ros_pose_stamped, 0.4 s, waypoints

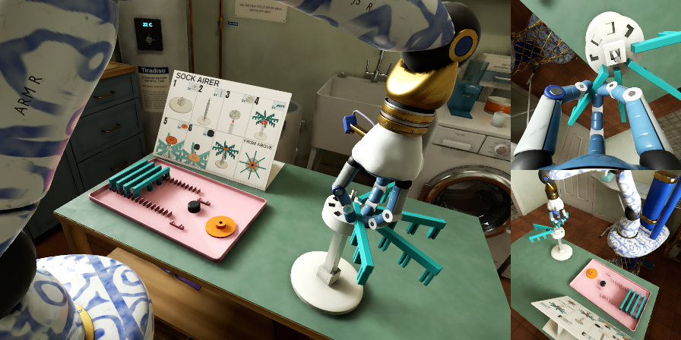R 493 -194 232, -6 3 -100, 61 -79 -7, 5, tips 0 -14 146, 6 7 143, -6 7 143. Camera 128 -316 514, 61 60 -53, 73 -68 8
pose: {position: {x: 0.4929, y: -0.1941, z: 0.2320}, orientation: {x: -0.946, y: -0.321, z: 0.025, w: 0.027}}
gripper: {position: 0.0047}
thumb: {thumb_x: 0.0000, thumb_y: -0.0136, thumb_z: 0.1459}
index: {index_x: 0.0057, index_y: 0.0066, index_z: 0.1432}
middle: {middle_x: -0.0056, middle_y: 0.0066, middle_z: 0.1434}

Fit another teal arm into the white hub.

pose: {position: {x: 0.4930, y: -0.1941, z: 0.2160}, orientation: {x: -0.948, y: -0.317, z: 0.024, w: 0.031}}
gripper: {position: 0.0069}
thumb: {thumb_x: 0.0000, thumb_y: 0.0075, thumb_z: 0.1337}
index: {index_x: -0.0117, index_y: -0.0070, index_z: 0.1284}
middle: {middle_x: 0.0123, middle_y: -0.0066, middle_z: 0.1293}
